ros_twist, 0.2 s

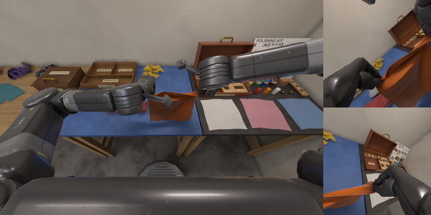R 409 -182 261, 9 0 -100, 82 -57 7, 0, tips 14 39 126, 21 51 126, 5 54 128, -12 47 122, -28 48 110. L 406 42 260, 33 -7 -94, -93 17 -34, 0, tips 14 -40 125, 20 -49 125, 5 -49 127, -13 -47 121, -27 -49 110. Base. Head 0 54. Camera 67 0 624, 58 0 -82, 0 -100 0

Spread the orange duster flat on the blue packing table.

right_twist: {linear: {x: 0.000, y: 0.000, z: 0.000}, angular: {x: 0.00, y: 0.00, z: 0.00}}
right_gripper: {position: 0.000}
right_thumb: {thumb_x: 0.000, thumb_y: 0.000, thumb_z: 0.000}
right_index: {index_x: 0.000, index_y: 0.000, index_z: 0.000}
right_middle: {middle_x: 0.000, middle_y: 0.000, middle_z: 0.000}
right_ring: {ring_x: 0.000, ring_y: 0.000, ring_z: 0.000}
right_little: {little_x: 0.000, little_y: 0.000, little_z: 0.000}
left_twist: {linear: {x: 0.000, y: 0.000, z: 0.000}, angular: {x: 0.00, y: 0.00, z: 0.00}}
left_gripper: {position: 0.000}
left_thumb: {thumb_x: 0.000, thumb_y: 0.000, thumb_z: 0.000}
left_index: {index_x: 0.000, index_y: 0.000, index_z: 0.000}
left_middle: {middle_x: 0.000, middle_y: 0.000, middle_z: 0.000}
left_ring: {ring_x: 0.000, ring_y: 0.000, ring_z: 0.000}
left_little: {little_x: 0.000, little_y: 0.000, little_z: 0.000}
cmd_vel: {linear: {x: 0.000, y: 0.000}, angular: {z: 0.00}}
head: {pan: 0.00, tilt: 0.00}
